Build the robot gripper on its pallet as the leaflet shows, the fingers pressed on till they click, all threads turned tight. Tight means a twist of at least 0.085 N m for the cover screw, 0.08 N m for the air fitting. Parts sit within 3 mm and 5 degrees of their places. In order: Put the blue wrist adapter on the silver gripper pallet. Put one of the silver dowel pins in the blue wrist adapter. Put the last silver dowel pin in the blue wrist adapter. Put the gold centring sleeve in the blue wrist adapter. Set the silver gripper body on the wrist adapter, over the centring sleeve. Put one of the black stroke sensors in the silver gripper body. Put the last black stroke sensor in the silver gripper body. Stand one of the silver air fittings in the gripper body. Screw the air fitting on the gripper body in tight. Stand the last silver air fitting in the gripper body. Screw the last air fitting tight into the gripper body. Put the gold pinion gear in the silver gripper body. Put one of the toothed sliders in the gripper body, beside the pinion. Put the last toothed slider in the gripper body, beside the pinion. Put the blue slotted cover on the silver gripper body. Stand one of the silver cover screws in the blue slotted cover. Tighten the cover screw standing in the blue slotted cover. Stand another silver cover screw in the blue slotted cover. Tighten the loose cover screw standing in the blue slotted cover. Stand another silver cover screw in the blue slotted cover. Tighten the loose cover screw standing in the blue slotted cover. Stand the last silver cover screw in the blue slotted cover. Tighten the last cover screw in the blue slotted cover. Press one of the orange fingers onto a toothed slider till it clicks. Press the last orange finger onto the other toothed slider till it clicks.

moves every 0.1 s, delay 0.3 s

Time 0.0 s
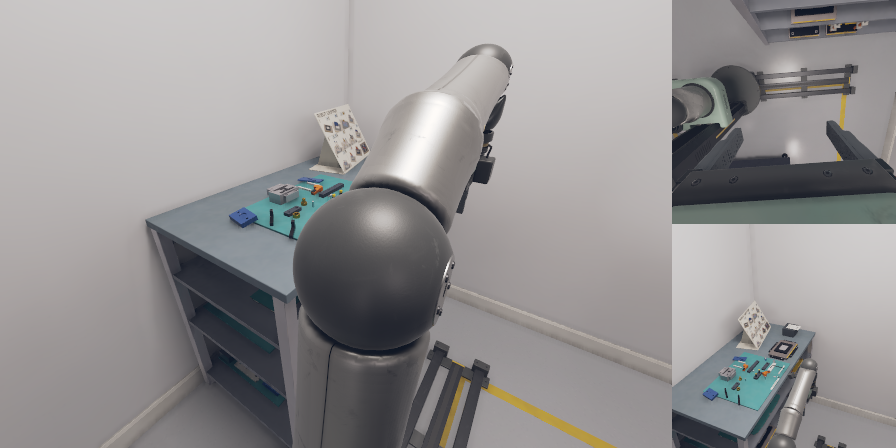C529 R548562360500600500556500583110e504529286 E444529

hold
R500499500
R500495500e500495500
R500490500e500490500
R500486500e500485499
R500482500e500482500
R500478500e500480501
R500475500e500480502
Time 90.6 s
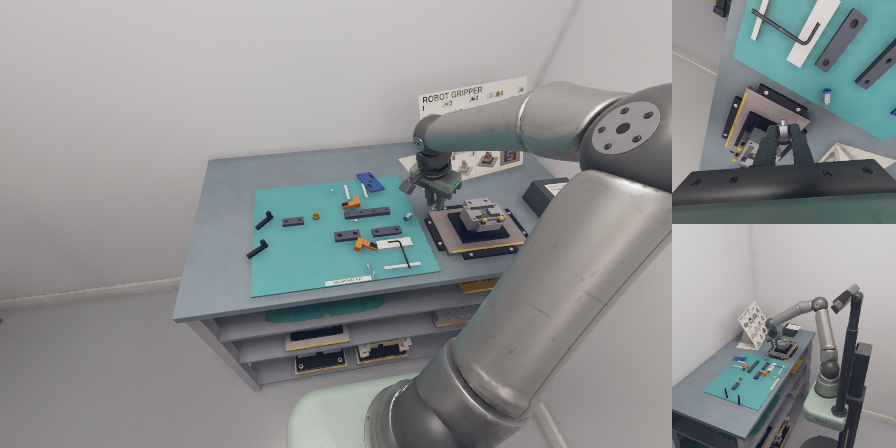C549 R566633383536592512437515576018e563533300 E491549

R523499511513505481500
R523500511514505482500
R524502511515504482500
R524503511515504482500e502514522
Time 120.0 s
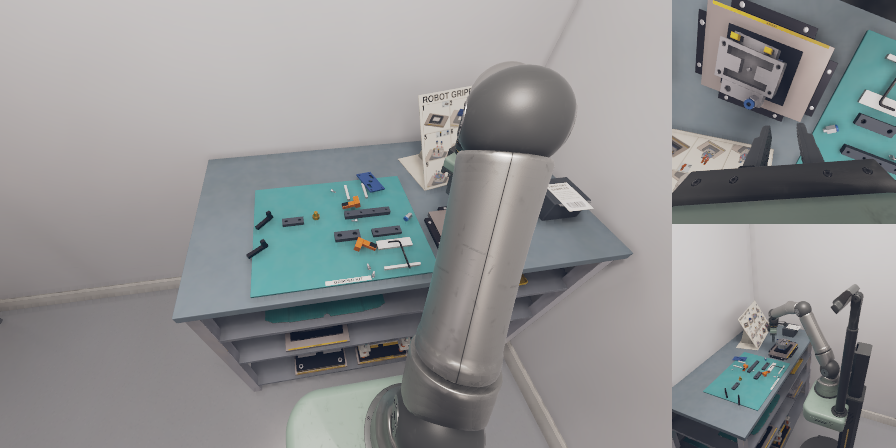C549 R576633396511599512432516429033e541535313 E491549

R473506499498464490500
R474508499497464489500
R476512500497464488500
R479516500497465488500e496500500
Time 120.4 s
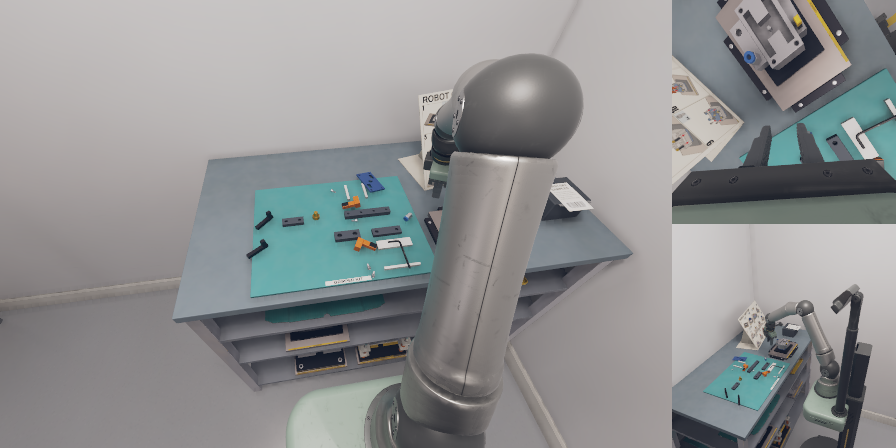C549 R565634396517597518476522405033e537532308 E491549

R483520500496465487500e497502504
R488524499495466487500
R491526499495468487500
R496525500497475489500
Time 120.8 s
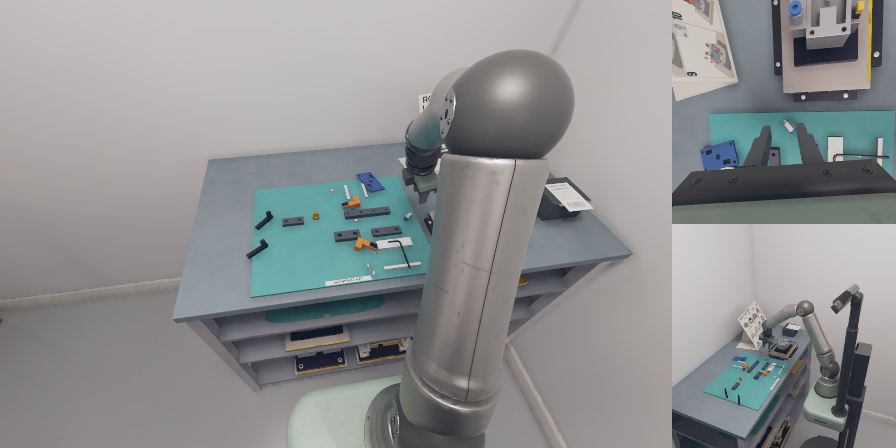C549 R555641396524594525540514409033e534532309 E491549

R499523501498486494500
R501517501499495498500
R501507501
R500501500500500500500
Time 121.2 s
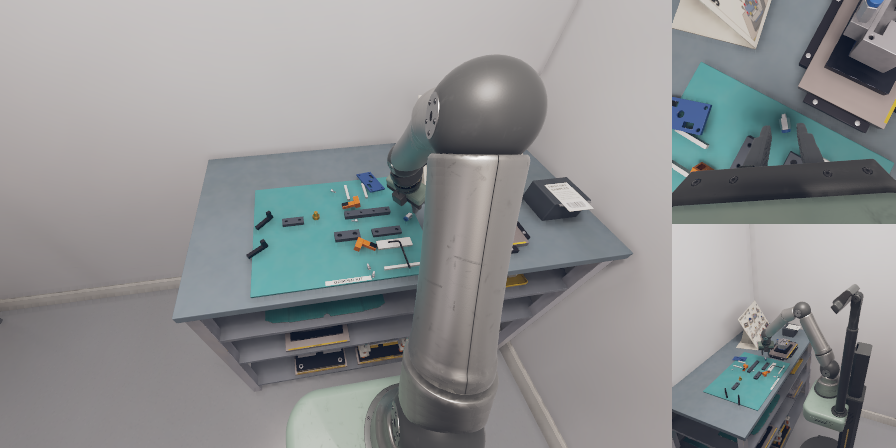C549 R552651395528591530570501429033e531535314 E491549

hold
hold
R502506502
R504512503
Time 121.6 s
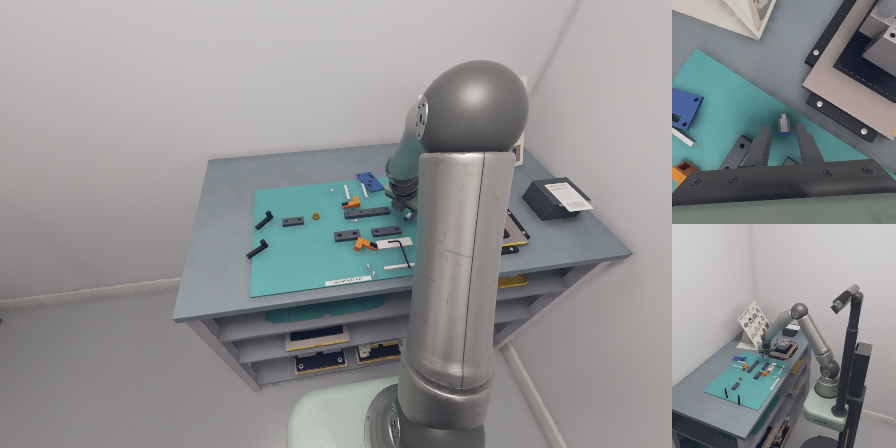C549 R552654396528591530572500431033e531536315 E491549

R503514503
R502513502
R501510502
R501508501
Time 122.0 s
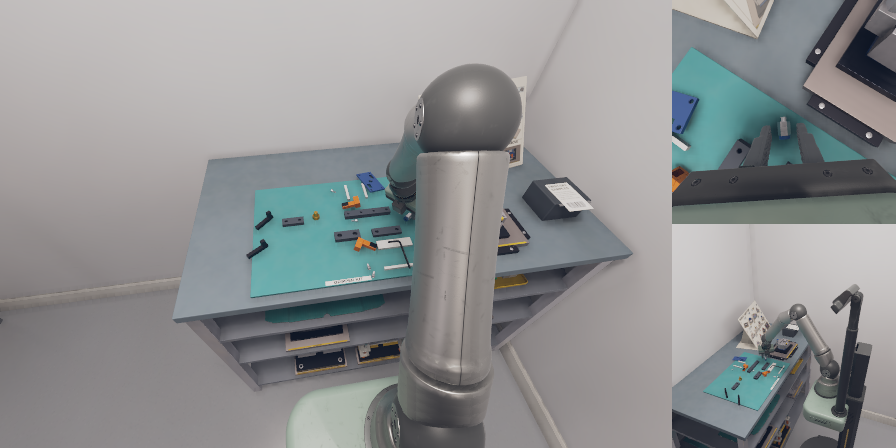C549 R554658397528591530572500431033e531538318 E491549

R501504500
hold
R500500500
R500500500500500500467
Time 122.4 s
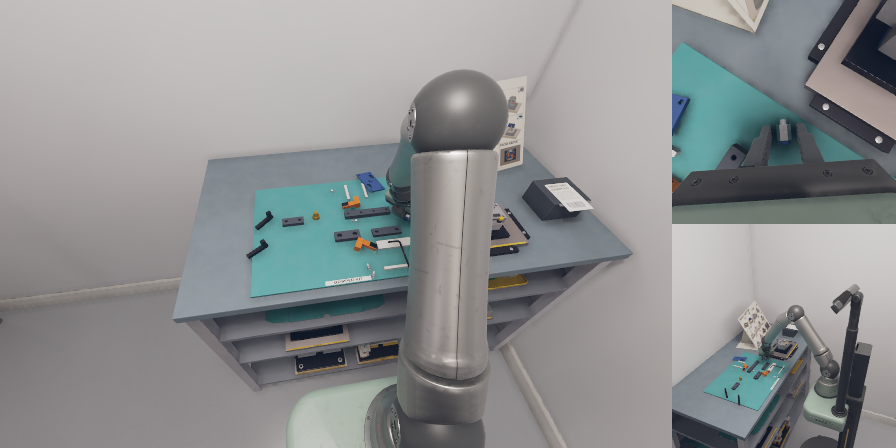C549 R554662397528591530572500431033e530540321 E491549

hold
hold
hold
R500499500
R500495500
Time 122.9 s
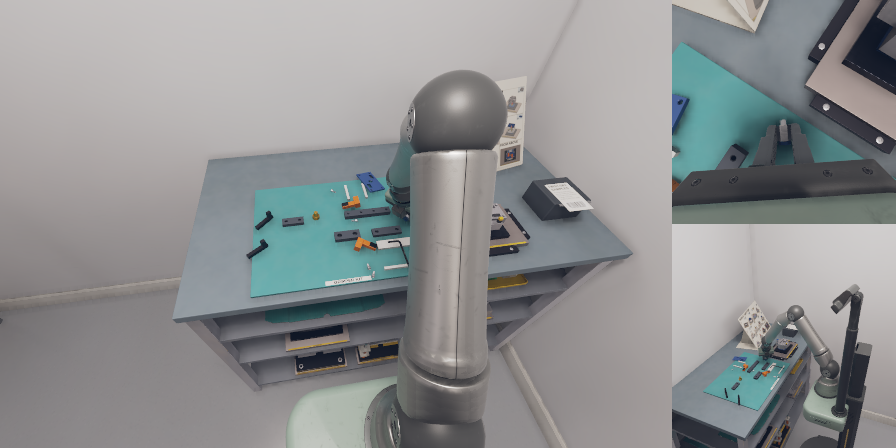C549 R554662397528591530572500431018e530540321 E491549

R500489500
R500485500
R500485500
R500491500
R500497500
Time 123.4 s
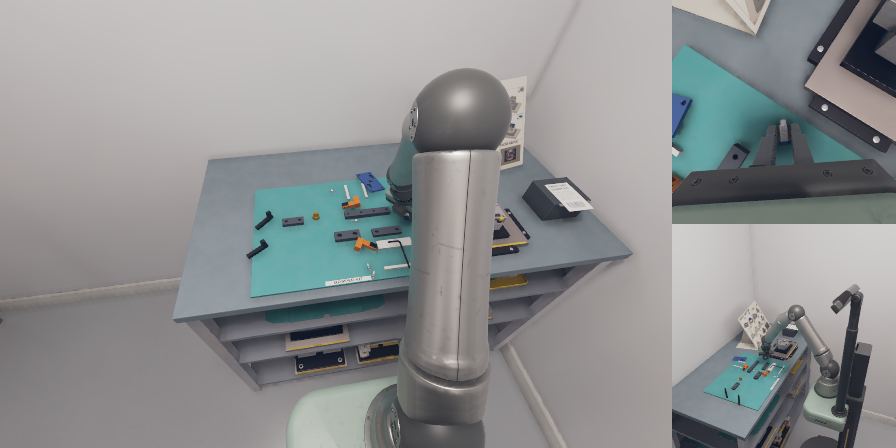C549 R554658397528591530572500431018e531538318 E491549

hold
hold
R501486500503504506500
R502471500506509514500
